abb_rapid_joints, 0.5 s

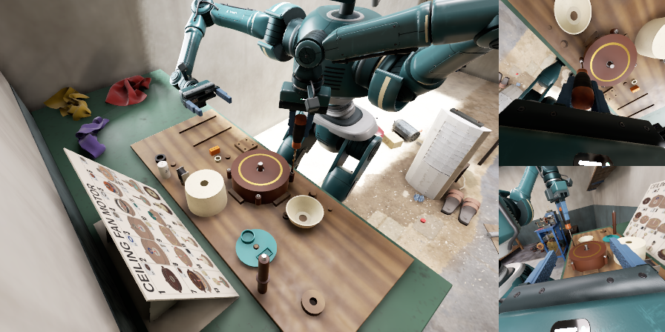R joints 110 72 -139 110 -162 -58 53, 382 -174 1010, 3 100 1, 100 -3 0, 100. L joints 146 32 -125 126 -50 66 106, 319 114 1044, 1 -2 -100, 57 -82 2, 29. Torso joints 361. Base. Camera 784 460 1485, -46 -54 -71, -75 66 -1
T_ROB_R: MoveAbsJ [110.2,72.2,-139.1,110.1,-162.5,-57.8,53.5], vmax, fine, tool0;
T_ROB_R: g_MoveTo 99.8;
T_ROB_L: MoveAbsJ [146.4,32.0,-125.2,126.3,-50.1,66.2,105.9], vmax, fine, tool0;
T_ROB_L: g_MoveTo 28.9;
Set_torso [361.0];
Set_base [0.0,0.0,0.0];

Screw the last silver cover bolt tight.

T_ROB_R: MoveAbsJ [110.2,72.1,-139.1,110.1,-162.5,-57.8,53.5], vmax, fine, tool0;
T_ROB_L: MoveAbsJ [137.5,36.1,-116.7,126.5,-56.2,72.1,67.0], vmax, fine, tool0;
T_ROB_L: g_MoveTo 0.0;
Set_base [0.0,-0.1,0.0];
